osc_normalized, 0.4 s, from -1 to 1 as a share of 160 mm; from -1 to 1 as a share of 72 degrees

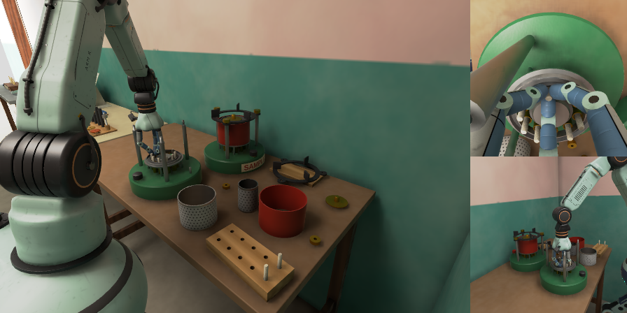R 380 196 121, 0 0 -100, 85 -53 0, 3, tips 0 -9 146, 8 5 146, -9 5 146. Base. Camera -246 -485 506, 79 44 -43, 48 -88 -2

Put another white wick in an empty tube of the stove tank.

[0.001, -0.001, 0.155, 0.000, 0.000, 0.000, 0.77, 0.000, -0.136, 0.046, 0.166, 0.091, 0.084, -0.164, 0.093, 0.080, 0.000, 0.000, 0.000]
